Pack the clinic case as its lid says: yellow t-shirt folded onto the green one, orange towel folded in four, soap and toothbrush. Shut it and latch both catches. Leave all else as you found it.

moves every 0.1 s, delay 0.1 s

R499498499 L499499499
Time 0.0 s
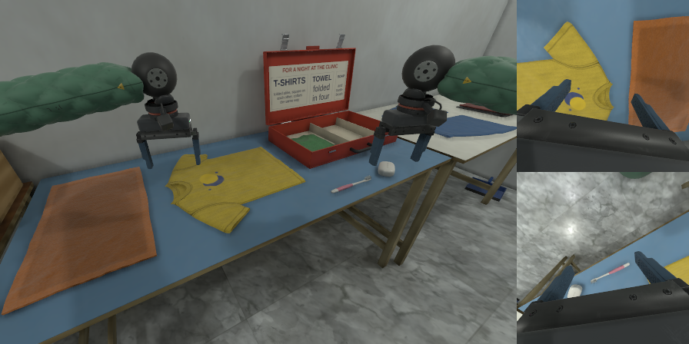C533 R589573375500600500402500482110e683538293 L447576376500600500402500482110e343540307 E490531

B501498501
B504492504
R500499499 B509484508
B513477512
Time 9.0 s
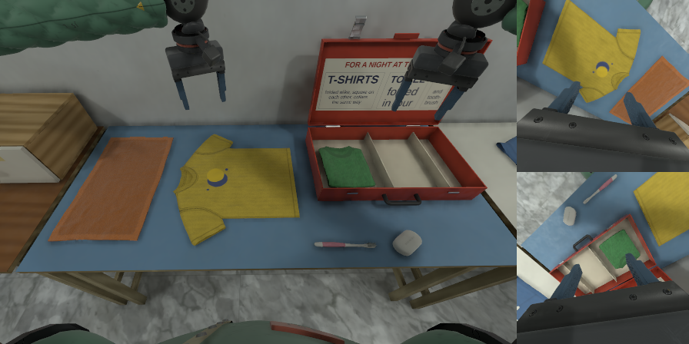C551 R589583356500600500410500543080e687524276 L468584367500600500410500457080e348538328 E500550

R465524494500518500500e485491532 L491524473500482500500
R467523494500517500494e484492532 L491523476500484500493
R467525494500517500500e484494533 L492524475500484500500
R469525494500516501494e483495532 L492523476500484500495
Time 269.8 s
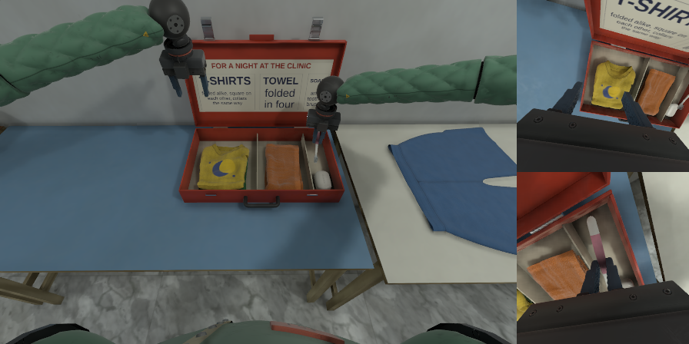C551 R559654410500600500598500479013e649549334 L452598405500599514600500500072e348560326 E500550

R500513499
R500514500
R501514500e489509509
R501513499
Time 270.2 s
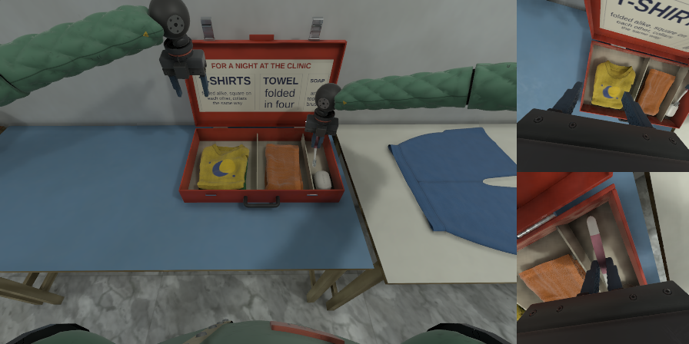C551 R559660411500600500598500479013e647552335 L452598405500599514600500500072e348560326 E500550

R500513499
R500512499
R500510499
R500508500
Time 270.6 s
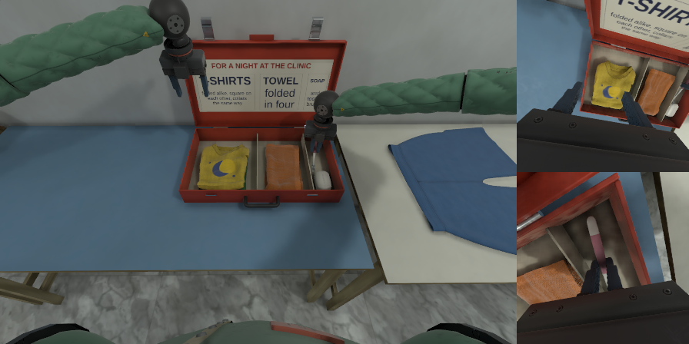C551 R560666411500600500598500479013e647554336 L452598405500599514600500500072e348560326 E500550

R500505500
R500503499
hold
hold
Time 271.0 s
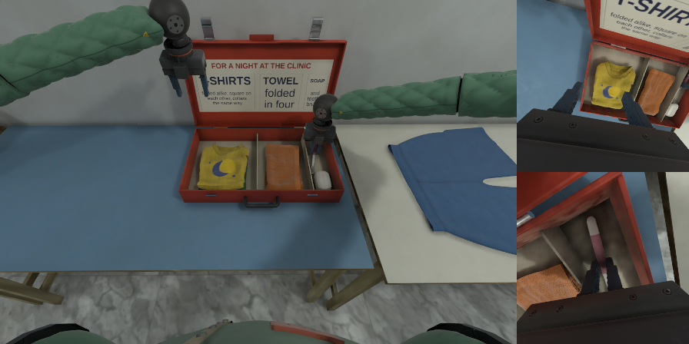C551 R560669411500600500598500479013e646556337 L452598405500599514600500500072e348560326 E500550

hold
R500499499
R500501499
R500502499
R500501499
R500501499
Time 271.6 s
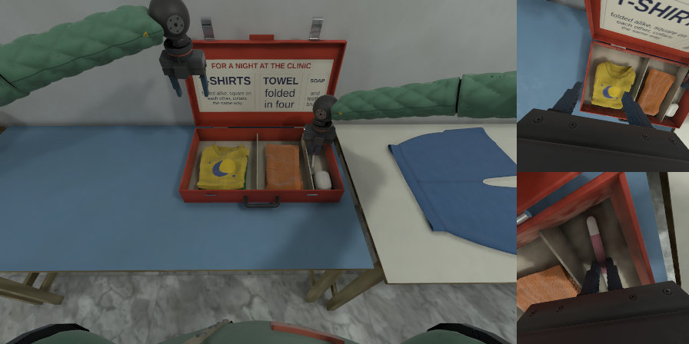C551 R559670411500600500598500479013e646556337 L452598405500599514600500500072e348560326 E500550

R500501499
R500501499
R500501499
R500502499
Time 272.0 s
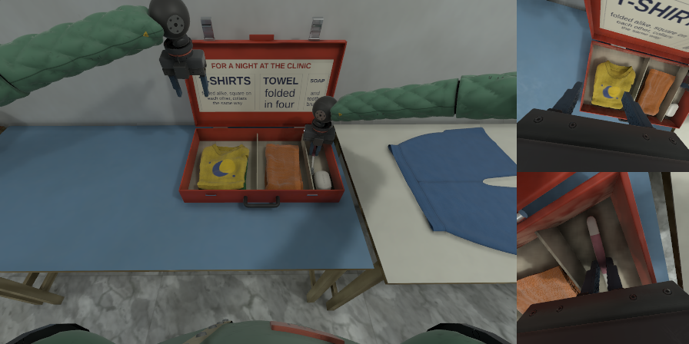C551 R559671411500600500598500479013e645557337 L452598405500599514600500500072e348560326 E500550

R500501499
R500498499
hold
hold
hold
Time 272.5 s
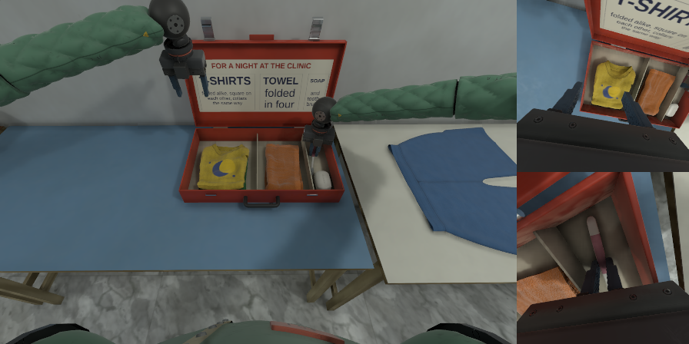C551 R559671411500600500598500479013e645557337 L452598405500599514600500500072e348560326 E500550

hold
hold
R501499499500500500516
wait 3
R500498499
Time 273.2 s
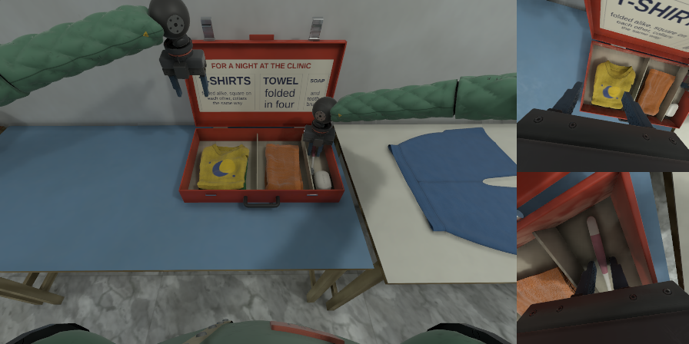C551 R560671411500600500598500479029e645557337 L452598405500599514600500500072e348560326 E500550

hold
hold
R500496499
R500493499
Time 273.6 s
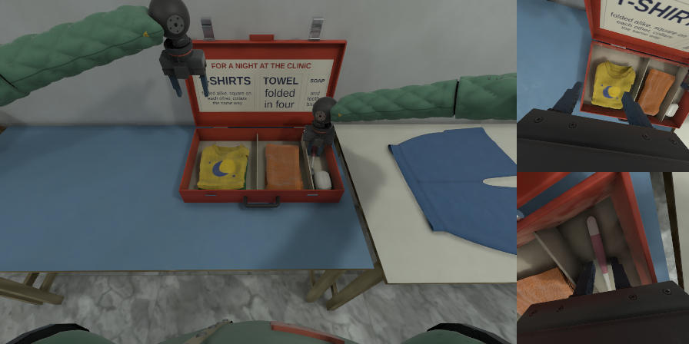C551 R560671411500600500598500479029e645557337 L452598405500599514600500500072e348560326 E500550

R500489499 L499498498
R500486498 L498498498
R500482498 L497497497
R500478499499499500500 L495497496
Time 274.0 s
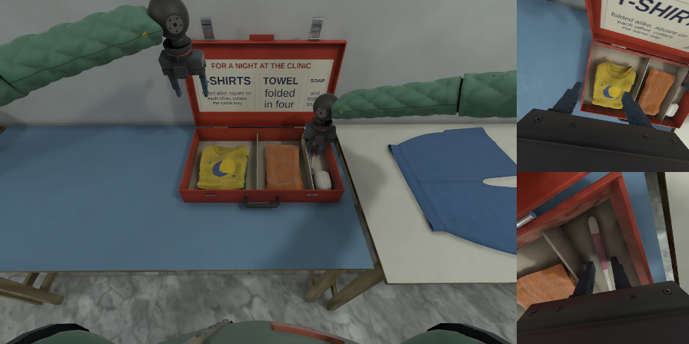C551 R559666411500600500598500479029e647555336 L451598405500599514600500500072e347559326 E500550

R501474499 L493498495
R501472498 L492498494
R501470497e500489500 L492498493e501503500
R500470497e499488501 L491498493e497502497
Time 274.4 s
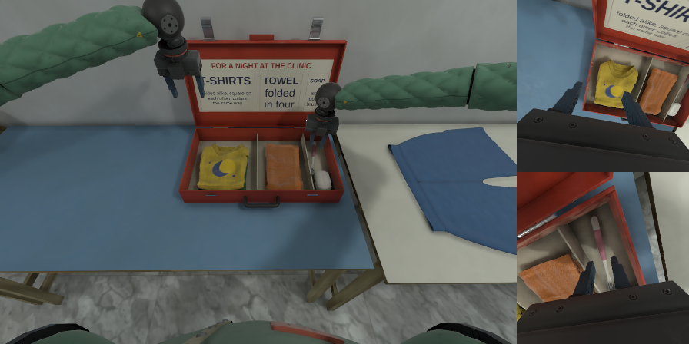C551 R560655410500600499598500480029e649549334 L448598403500599514600500500072e345559323 E500550

R501469496500498500500e501490499 L488499491500501500500
R502469494500497500500e503490497 L485499489499502500500
R502470490500495500500e504490496 L482500486499503501500
R503471487500493500500e503491496 L480501484499503501500
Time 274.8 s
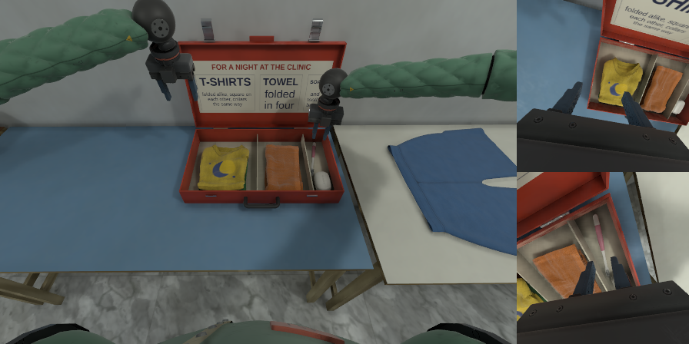C551 R560643409500600500599500483029e652544331 L442599399500599513600500498072e339559317 E500550

R504468487500491500500 L478499482498504500500
R505470485499490500500 L477501480497505500500
R505468485500488500500 L476501480498505501500
R504470485500487500500 L477502479498505501500
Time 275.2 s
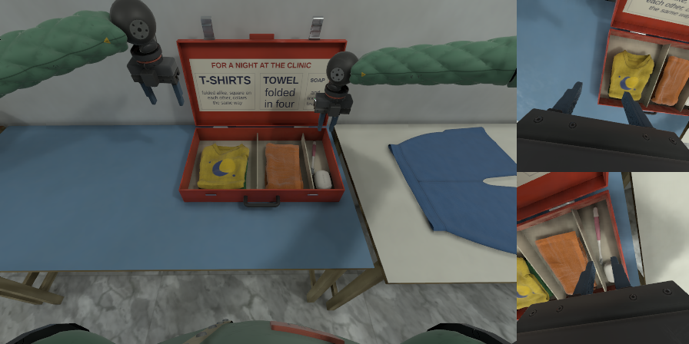C551 R562629403500600500600500497029e658537326 L432599392500599510600501492072e332559308 E500550

R505469487500488500500 L477502478498505501500
R505469489500488500500e503489495 L477502479498505500497
R506469491499487500500e503488495 L479502480498506500500
R506468493499487500500 L480502480498506501500
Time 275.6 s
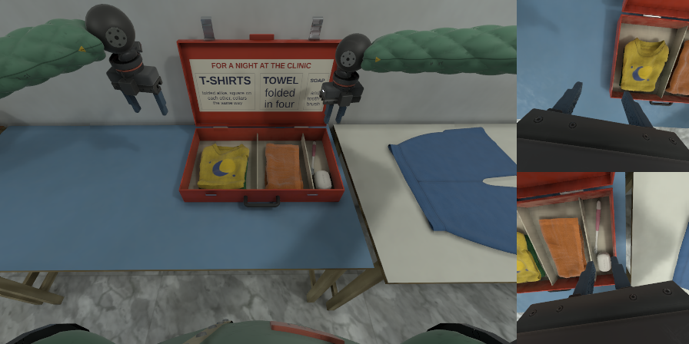C551 R564616398500600500599500517029e662532321 L422600383500600508599501484072e324559297 E500550

R506469493500487500500 L482502479498506501493
R506469494500487500500 L481502479498506500485
R507468494500486500500 L482503478498506500500
R507468494500485500500 L482504478498507500486
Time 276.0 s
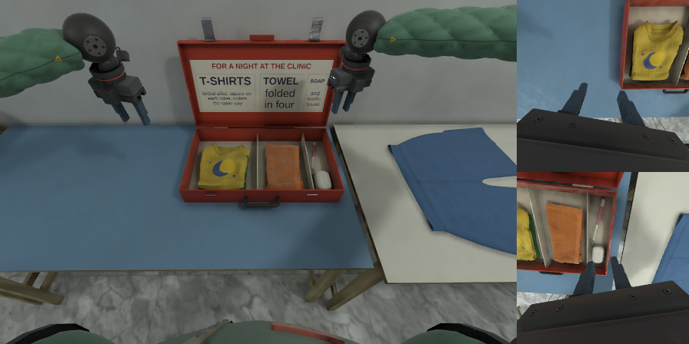C551 R566603396500600500593500536029e665528317 L414602375501600505597501475054e319559286 E500550

R508468495500484500500e501490496 L482504478499507501500
R509469495499483500500e501490496 L482504477499507501485
R509468496500483500500e501492496 L483504477498507500500
R509469497500483500500e501495497 L484504477498508500487
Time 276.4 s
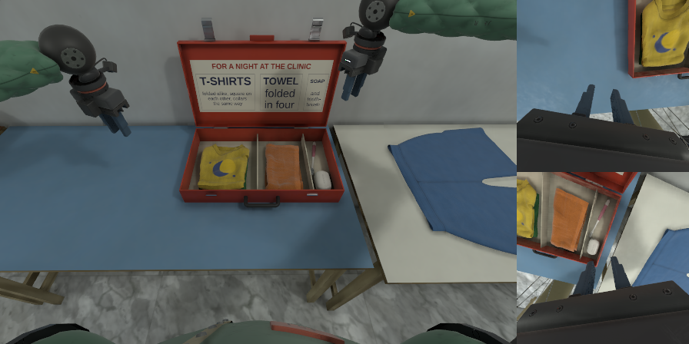C551 R570590394500600500582500558029e667524313 L406605365500600503593501464025e314558274 E500550

R508470497500484500500e500494498 L485504478499508500500
R508475497500485500500e499494499 L487504480499507500495
R507479498500487500500 L490503484499505501500
R506482499500490500500 L492502487499504501495
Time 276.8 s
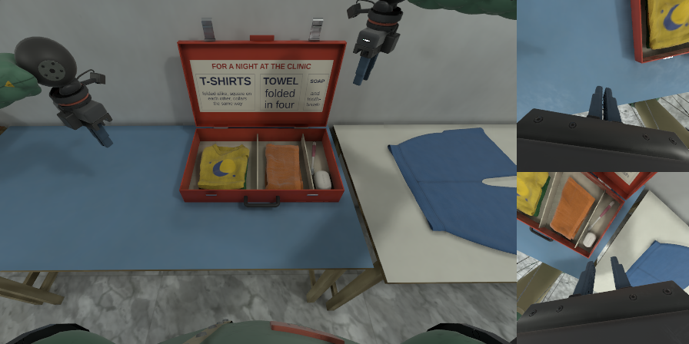C551 R573578394500600500565500576029e669521310 L399607357501600501589500454004e311557264 E500550

R505487499500493500500 L495501490499503500500
R504491499500495500500 L497500493499503500500
R502495499500497500500 L498499496
L500499498
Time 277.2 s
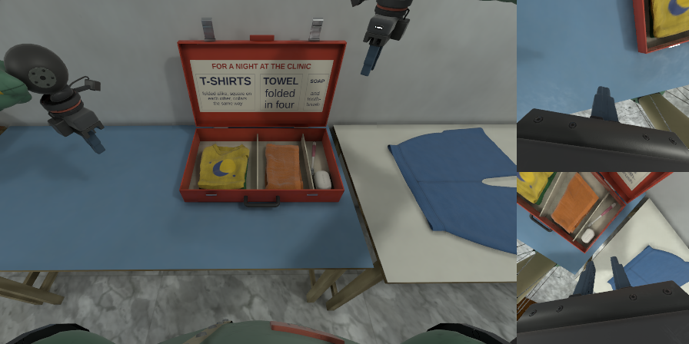C551 R574573394500600500557500582029e669520309 L397608353500600500587500450000e310557261 E500550

hold
hold
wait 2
R502499498
hold
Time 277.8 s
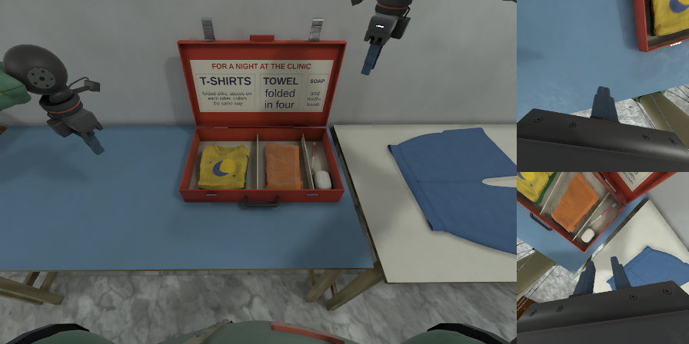C551 R574573394500600500557500582029e669520309 L396608353500600500587500450000e310557261 E500550

R502499499
hold
hold
R497498500501502501503
R491496501502504501511
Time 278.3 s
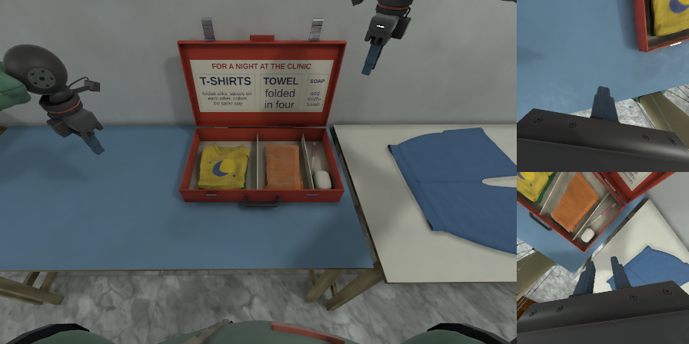C551 R574573394500600500557500582029e669520309 L396608353500600500587500450000e310557261 E500550

R484495503503506501500
R478493506504508501515
R471491509506511502500e481490519
R466490511507513502513
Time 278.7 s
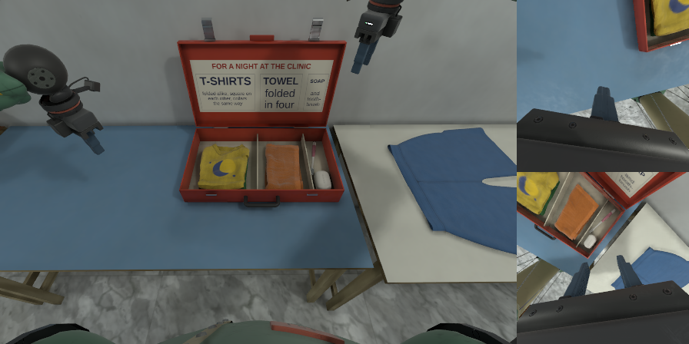C551 R568571396499600504564498577052e666519313 L396608353500600500587500450000e310557261 E500550

R463489513508515502500
R462488515508516503511
R463489516508515503500
R466490516507514502509e469487524
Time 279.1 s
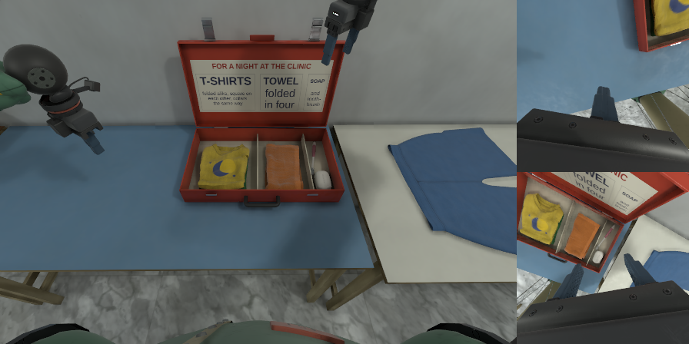C551 R549567403498599517581492558076e654512323 L397608353500600500587500450000e310557261 E500550

R467491517507514502500
R468491517507514502506
R470493518507513503500 L501498498
R472494519506512503506
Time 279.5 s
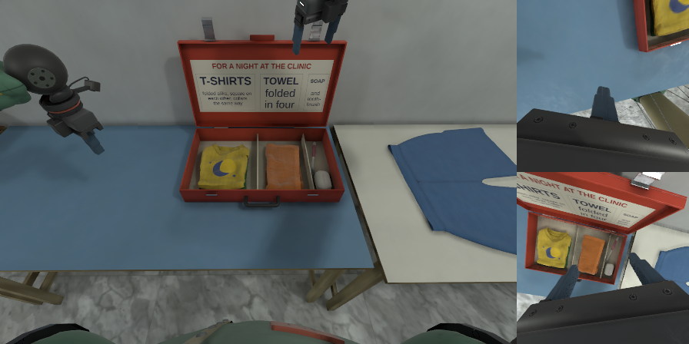C551 R534563411500596527592490538091e642507331 L397608353500600500587500450000e311556261 E500550

R474495519506511503500
R474494521506511503505e467494520
R476494522506510503500
R475494522506509503505
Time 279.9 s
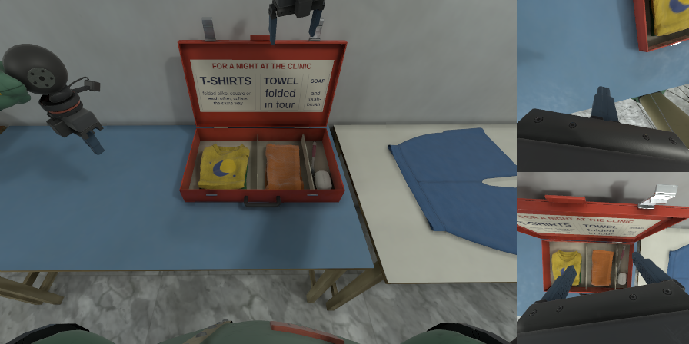C551 R522561420501594535597491521102e630504338 L397608353500600500587500450000e311556260 E500550

R477496523505509503500
R478496525505508504500
R482496524505507504500
R484496522505506504503
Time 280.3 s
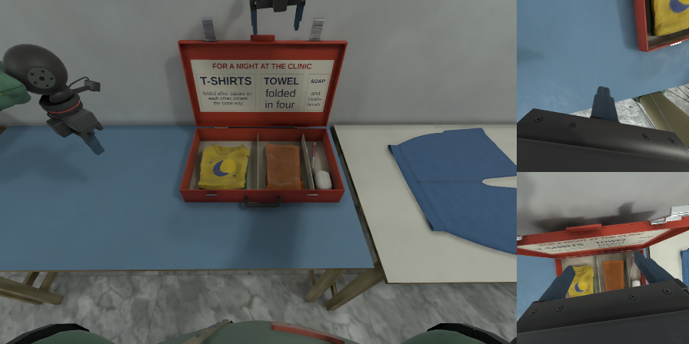C551 R512560431501591541600495508107e620504344 L397608353500600500587500450000e311556260 E500550

R488496518504504503500
R491497515503503503500e481504510
R494498511502502502500
R496498507502501501500
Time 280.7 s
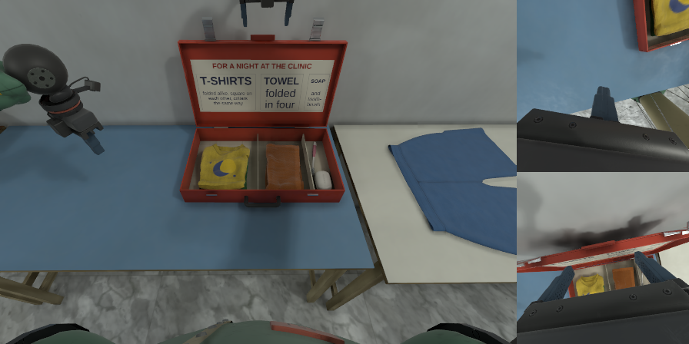C551 R507560439500589546600499501110e614504346 L397608353500600500587500450000e311556260 E500550

R499499503501501501500
hold
R501498499
hold
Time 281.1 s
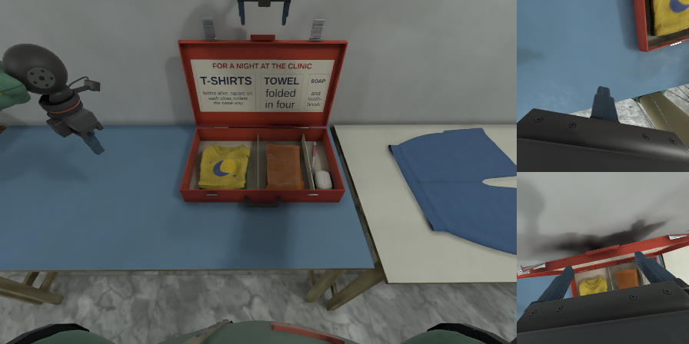C551 R506560441500589546600500500110e613504347 L397608353500600500587500450000e311556260 E500550

R501498498
hold
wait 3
R501501500
R501504501
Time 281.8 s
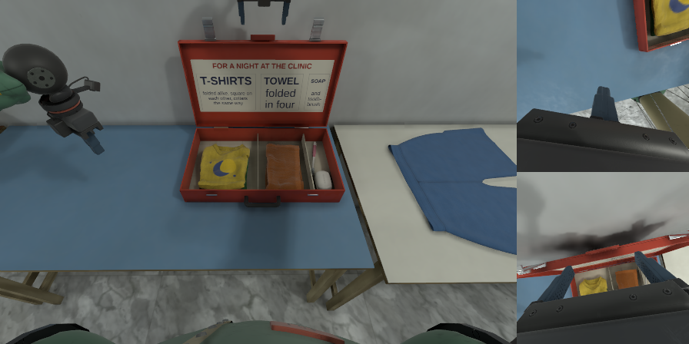C551 R506560441500589546600500500110e613505347 L397608353500600500587500450000e311556260 E500550

R501509504
R502513507501500500500
R502515509
R501516510
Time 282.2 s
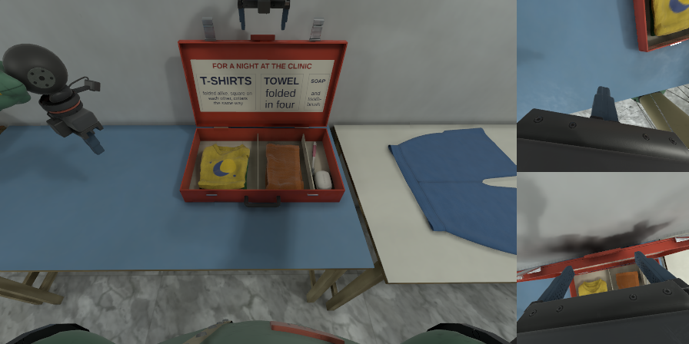C551 R506565445500588547600500500110e612508349 L397608353500600500587500450000e311556260 E500550

R501516509
R502514508
R502510505
R501506503
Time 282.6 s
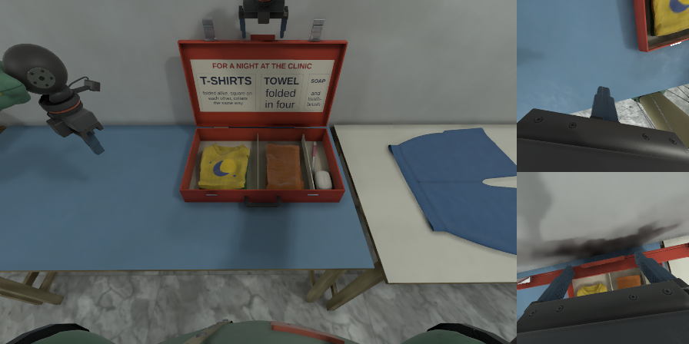C551 R506572448500588547600500500110e611512351 L397608352500600500587500450000e311556260 E500550

R501502501
hold
R502499499500500500492
hold
hold
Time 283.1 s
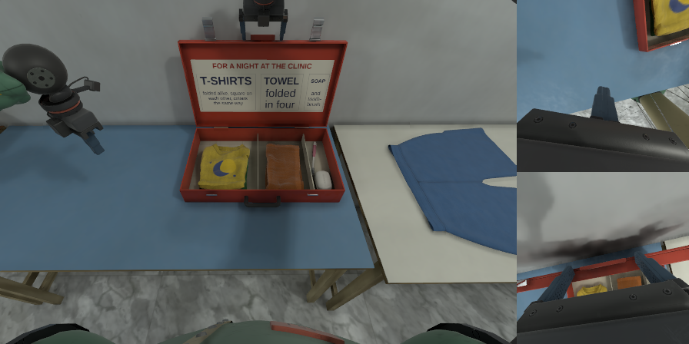C551 R506573449500588547600500500110e611512351 L397608353500600500587500450000e311556260 E500550

R501499499500500500492
hold
R501499499501500500492
hold
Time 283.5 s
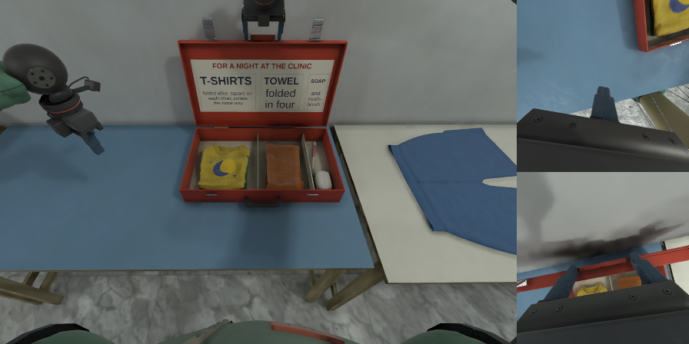C551 R506573449500588547600500500087e611512351 L397608353500600500587500450000e311556260 E500550

R501499498500500500492
hold
R501499499500500500492
hold
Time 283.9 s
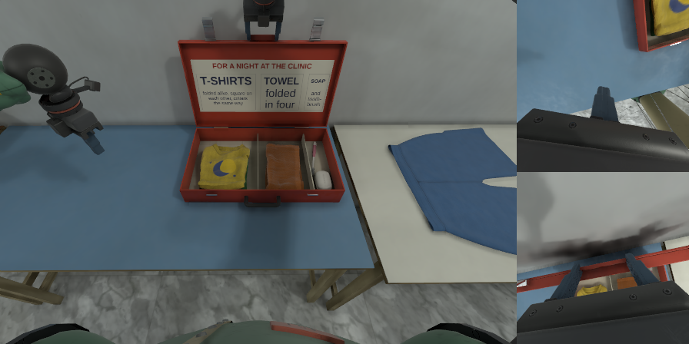C551 R506573449500588547600500500080e611512351 L397608353500600500587500450000e311556260 E500550

hold
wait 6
R502498496
R502498494
R502498491
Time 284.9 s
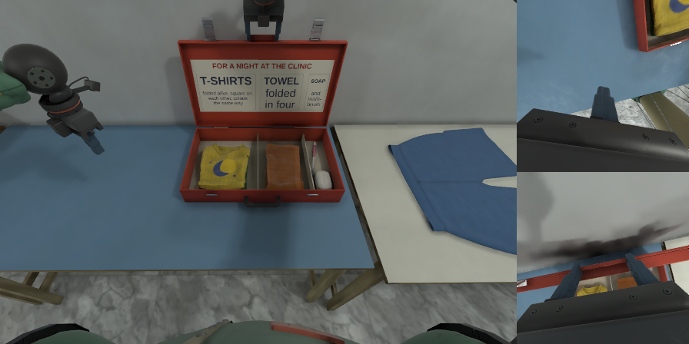C551 R506573448500588548600500500080e611512350 L397608353500600500587500450000e311556260 E500550

R502497487e497499501
R502497485
R502497483
R502497480
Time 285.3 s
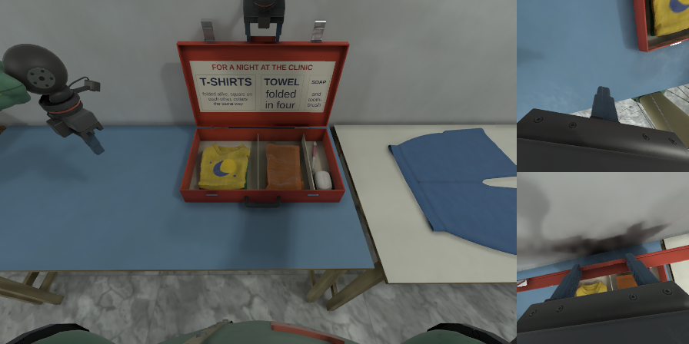C551 R506572443500588548600500500080e614510349 L397608353500600500587500450000e311556260 E500550

R502498478500500500500
R502499475
R502499473
R502500471500500500500e503498498
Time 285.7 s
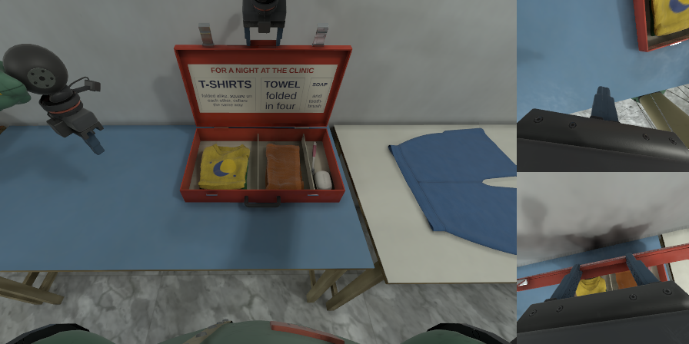C551 R506572433500587549600500500080e618509347 L397608353500600500587500450000e311556260 E500550

R502502468e504497497
R502503466500500500500
R502505464500500500500
R502507465
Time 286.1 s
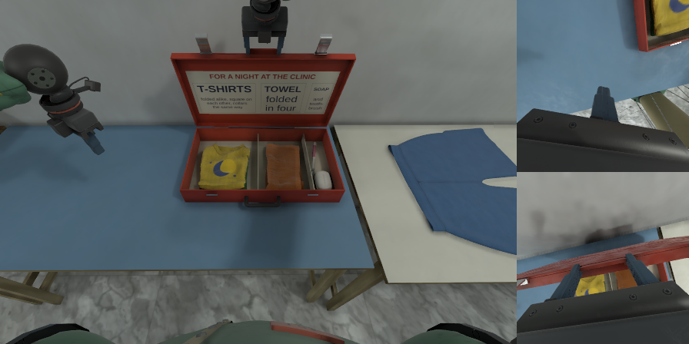C551 R506574419500587550600500500080e623507344 L397608353500600500587500450000e311556261 E500550

R502508466500500500500e503501499
R502510466e502501499
R502511466500500500500e502503500
R502513468500500500500e501506502
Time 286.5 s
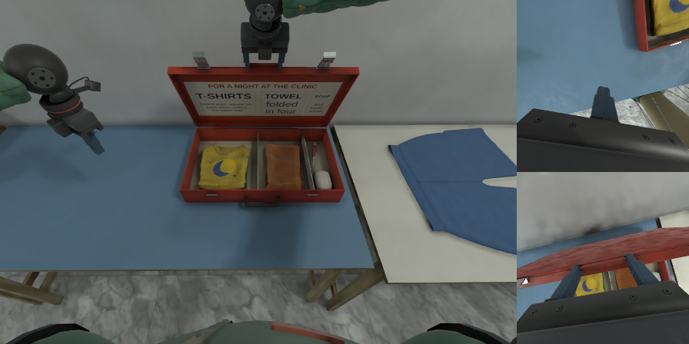C551 R506578404500586551600500500080e626506342 L397608353500600500587500450000e311556261 E500550

R502514468500500500500e500507503
R502516469e499507503
R502517469500500500500e498507504
R502519470501500500500e497508505
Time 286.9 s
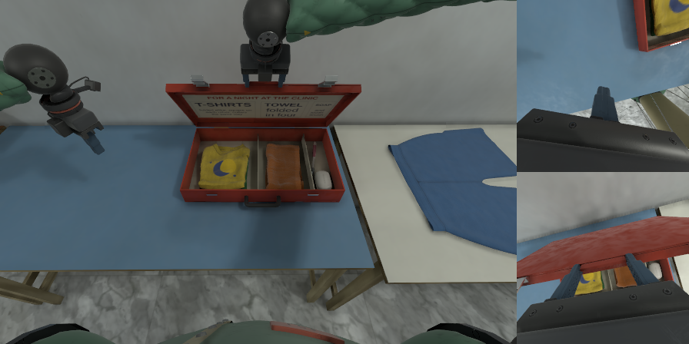C551 R506585391500586552600500500080e627507341 L397608353500600500587500450000e311557261 E500550

R501520471
R501521473500500500500
R501522474
R501523475501500500500e494512508
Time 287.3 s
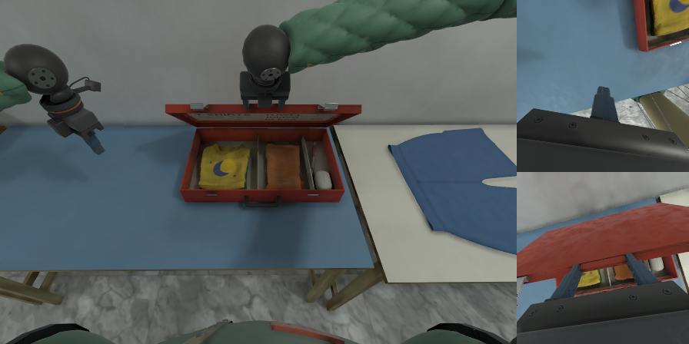C551 R506594379500585553600500500080e627511343 L397608353500600500587500450000e311557261 E500550

R502525475e492512508
R501526476e492514509
R501527478500500500500
R501527480501500500500
